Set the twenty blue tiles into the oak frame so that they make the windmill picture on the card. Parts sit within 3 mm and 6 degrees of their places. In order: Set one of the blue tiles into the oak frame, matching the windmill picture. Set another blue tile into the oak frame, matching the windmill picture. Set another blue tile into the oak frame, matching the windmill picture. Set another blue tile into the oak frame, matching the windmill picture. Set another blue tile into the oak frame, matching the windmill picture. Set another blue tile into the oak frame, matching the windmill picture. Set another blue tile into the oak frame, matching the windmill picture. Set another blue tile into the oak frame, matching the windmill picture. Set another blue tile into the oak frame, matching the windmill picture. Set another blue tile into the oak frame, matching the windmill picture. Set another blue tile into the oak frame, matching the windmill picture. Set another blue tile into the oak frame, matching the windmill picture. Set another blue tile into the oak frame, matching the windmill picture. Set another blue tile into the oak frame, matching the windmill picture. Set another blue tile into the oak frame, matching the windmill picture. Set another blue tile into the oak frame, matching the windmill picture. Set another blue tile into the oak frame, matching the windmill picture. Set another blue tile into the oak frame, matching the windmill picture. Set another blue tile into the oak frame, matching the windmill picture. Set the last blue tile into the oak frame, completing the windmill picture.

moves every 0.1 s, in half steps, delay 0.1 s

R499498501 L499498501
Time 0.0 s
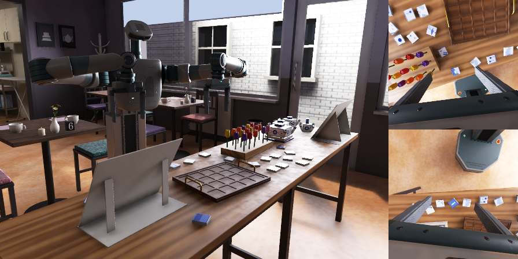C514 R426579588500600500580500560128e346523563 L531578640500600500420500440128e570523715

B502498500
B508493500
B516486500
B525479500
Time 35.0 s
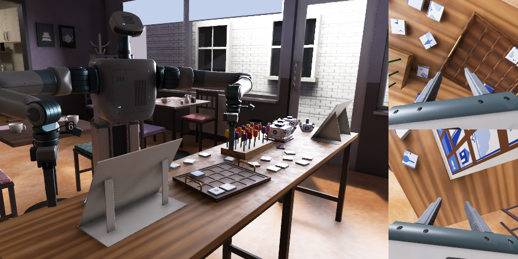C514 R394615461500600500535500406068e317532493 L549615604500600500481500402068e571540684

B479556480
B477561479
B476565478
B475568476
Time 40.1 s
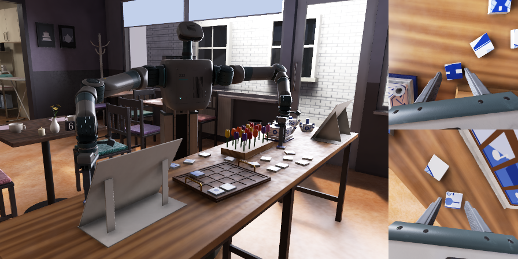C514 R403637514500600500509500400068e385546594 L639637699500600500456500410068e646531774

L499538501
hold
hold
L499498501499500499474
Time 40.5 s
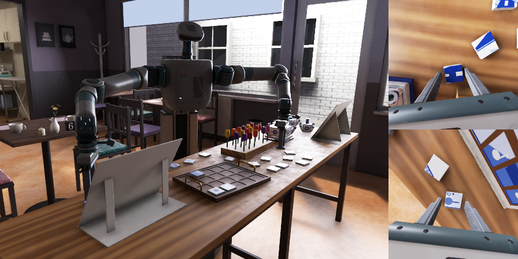C514 R403637514500600500509500400068e385546594 L639643699500600500456500410068e647532772

hold
hold
hold
L500496500
L500478500
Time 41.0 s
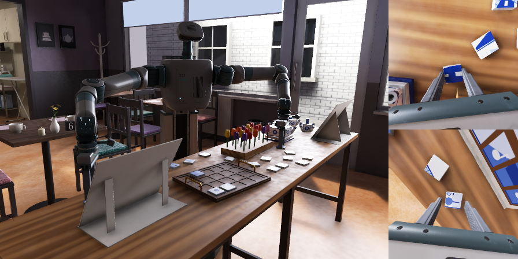C514 R403637514500600500509500400068e385546594 L639642699500600500456500410051e647532772

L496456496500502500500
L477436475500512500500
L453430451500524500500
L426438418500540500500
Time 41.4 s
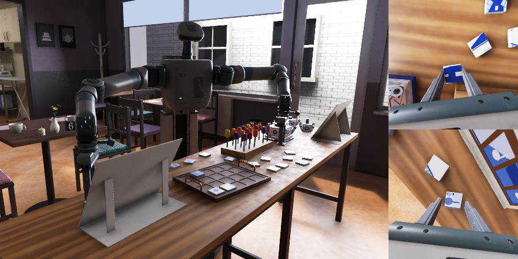C514 R403637514500600500509500400068e385546594 L638635697500600500453500412051e646531773

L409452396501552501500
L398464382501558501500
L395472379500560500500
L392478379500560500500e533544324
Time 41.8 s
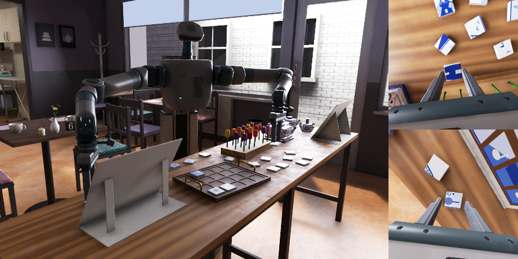C514 R403637514500600500509500400068e385546594 L623627679500600500429500429052e652536759

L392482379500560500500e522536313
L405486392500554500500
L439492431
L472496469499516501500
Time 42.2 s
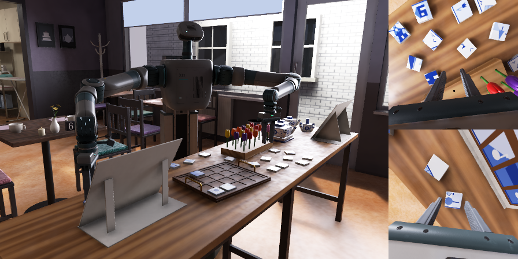C514 R403637514500600500509500400068e385546594 L605625659500600501410501457042e656542729

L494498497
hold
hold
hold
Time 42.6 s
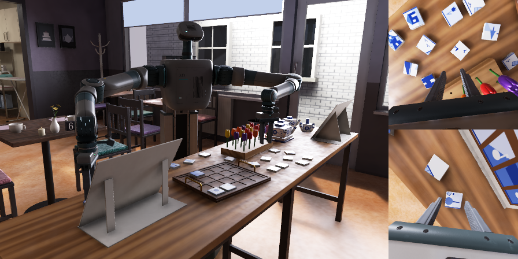C514 R403637514500600500509500400068e384546594 L604624658500600500408500460042e656543723

L503498503500500500526
L513494515500494500500
L528492534500488500500
L553504561500482500500
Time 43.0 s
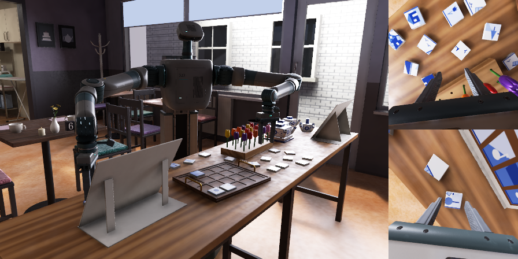C514 R403637514500600500509500400068e385546594 L605624658500600500409500459068e656543724

L574522582500478500500
R500496503 L585544593500474500500
L582558590500474500500
L565560573500476500500
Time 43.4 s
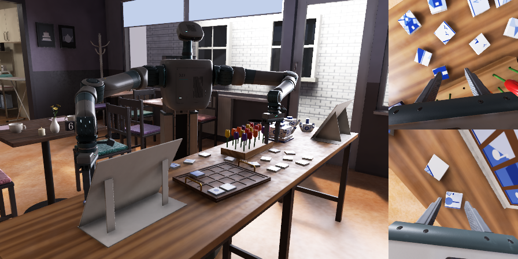C514 R403637514500600500509500400068e384546594 L616628671499600500415500447068e655540742

L544552549499482499500
L523534525
hold
L501502504501498499500
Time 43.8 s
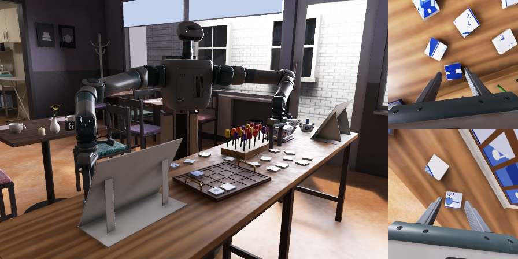C514 R403637514500600500509500400068e385546594 L624637679500600500420500439068e653538753

hold
L499498501
hold
hold
hold
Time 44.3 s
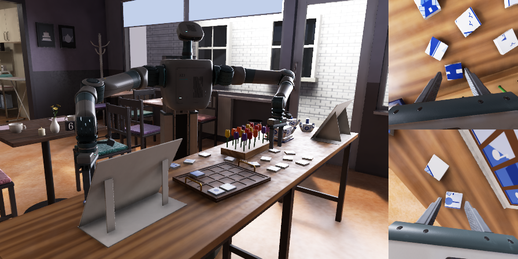C514 R403637514500600500509500400068e385546594 L624637679500600500421500439068e653539753

L500500503
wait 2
L499520501
L496536501499498501500
L494536500
L497520503500498500474
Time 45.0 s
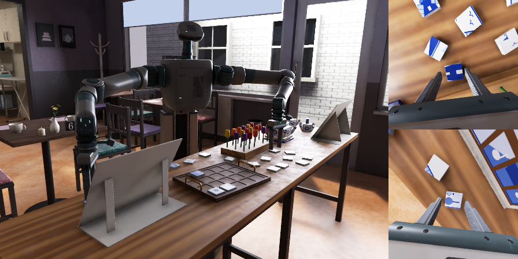C514 R403637514500600500509500400068e385546594 L624640679500600500421500439068e653539752

hold
hold
L499500501
hold
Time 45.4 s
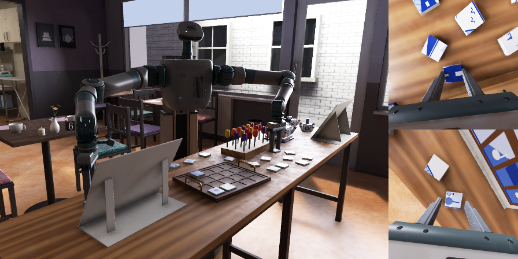C514 R403637514500600500509500400068e385546594 L624642679500600500422500438051e654540751

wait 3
L500496500
L500480500
L497458497
L479436476499510499500
L453426451500524500500
L425432417500540500500e518518397
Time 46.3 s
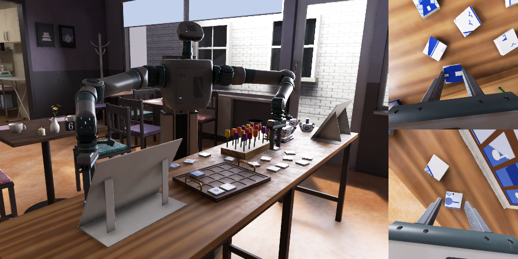C514 R403637514500600500509500400068e385546594 L623637678500600500421500439051e654539752

L406446393500550500500e518524351
L396462380500556500500
L391472375500556500500
L389478376500558500500
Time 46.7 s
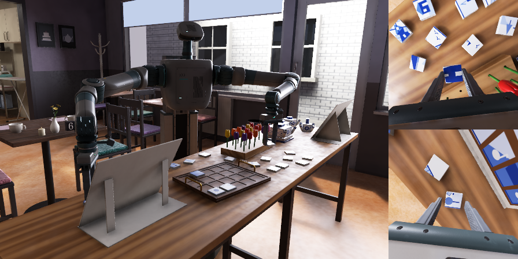C514 R403637514500600500509500400068e385546594 L609627662500600500408500461051e656543731

L388482375499558501500
L386486376499558501500e452518312
L388490375499556501500e440508316
L388494375497556500500
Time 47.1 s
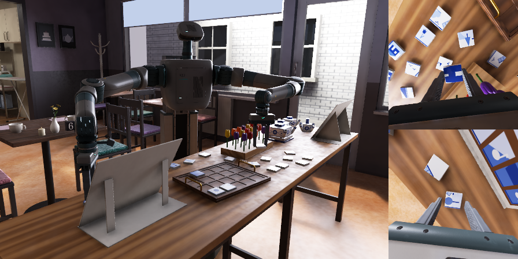C514 R403637514500600500509500400068e384546594 L590624641500600501400500494051e652547699

L388498375497556500500
L389500373497558500500
L389504373499558501500
L391510375499558501500
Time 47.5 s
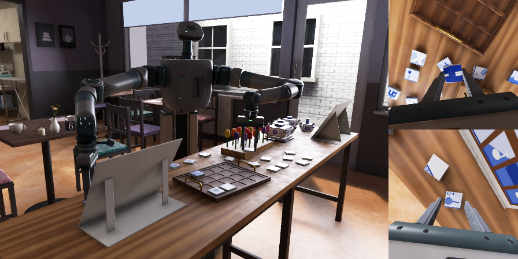C514 R403637514500600500509500400068e384546594 L571624619500600500404500528051e639548670

L391516375499558501500e386508376
L392526376497558500500
L398534382497556500500
L419544408496548501500
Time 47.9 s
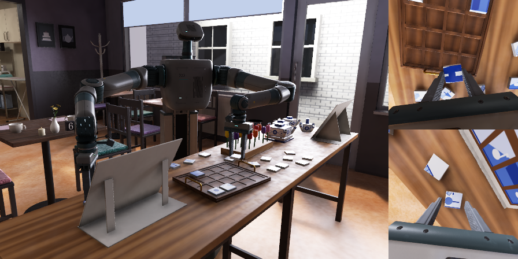C514 R403637514500600500509500400068e384545594 L552627598500600502419499559051e620550648

L446546438496536501500
L474536469496522501500
hold
hold
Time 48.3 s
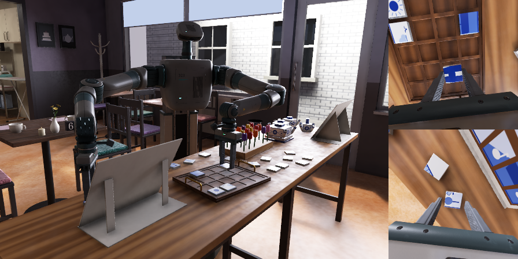C514 R403637514500600500509500400068e384545595 L540634585500600501435499576051e605554638

hold
hold
hold
hold
L504498501
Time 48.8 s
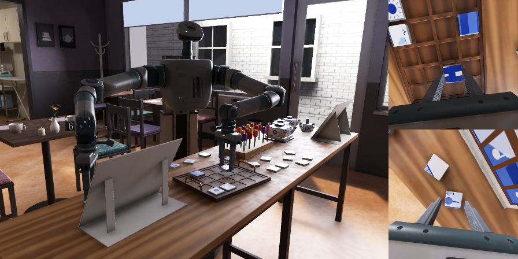C514 R403637514500600500509500400068e384545595 L540635584500600500436500577051e605555638

hold
L503496503
hold
hold
hold
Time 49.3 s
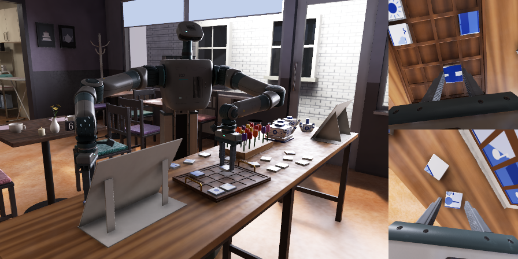C514 R403637514500600500509500400068e384545595 L540635584500600500436500577051e606554638

hold
R500518503 L501512501514500503500
R501536501 L503522500525498506500
R501536501 L500524494524498507500
R501520501500500500474 L499514487508498503500
